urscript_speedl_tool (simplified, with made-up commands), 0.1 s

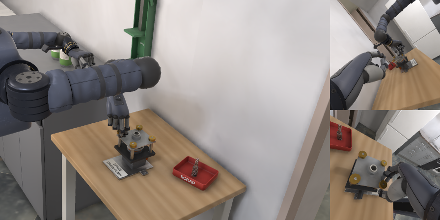R -61 824 1248, 0 100 0, 33 0 -94, 28, tips 15 25 124, 24 68 125, 6 68 125, -10 40 66, -22 39 60. L -231 757 1515, 43 77 -47, -52 64 57, 0, tips 32 -78 95, 29 -109 121, 6 -40 64, -10 -38 59, -22 -37 55. Camera 958, 6 50 86, 99 -12 0

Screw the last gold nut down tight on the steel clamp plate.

right: speedl(in_tool([0.000, 0.000, 0.000, 0.00, 0.00, 0.06]), a=5)
right: rq_move(186)
right: set_thumb([-0.001, 0.025, 0.000])
right: set_index([0.000, -0.021, 0.000])
right: set_middle([0.000, -0.021, 0.000])
right: set_ring([0.000, 0.000, 0.000])
right: set_little([0.000, 0.000, 0.000])
left: speedl(in_tool([0.000, 0.000, 0.000, 0.00, 0.00, 0.00]), a=5)
left: rq_move(255)
left: set_thumb([0.000, 0.000, 0.000])
left: set_index([0.000, 0.000, 0.000])
left: set_middle([0.000, 0.000, 0.000])
left: set_ring([0.000, 0.000, 0.000])
left: set_little([0.000, 0.000, 0.000])
